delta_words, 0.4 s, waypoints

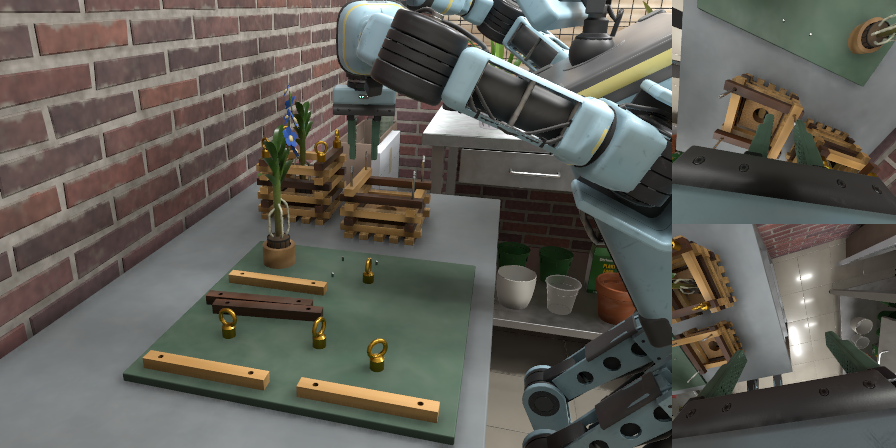R 125 146 1374, 0 100 0, 29 0 96, 110. L 52 260 1032, 0 100 1, -99 0 11, 29. Base. Camera 433, 0 36 93, 100 0 0

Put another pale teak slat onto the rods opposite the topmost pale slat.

R right 0 L right 5 up 20 near 142 ccw 20 B500500500
